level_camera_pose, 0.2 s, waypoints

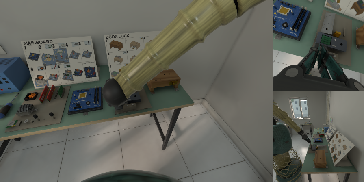R -93 451 408, -13 82 56, 97 -1 23, 7. Camera 1342, 0 68 73, 100 0 0
R477613352487582556597499523007

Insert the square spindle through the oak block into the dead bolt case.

R481601354487582556597499523000
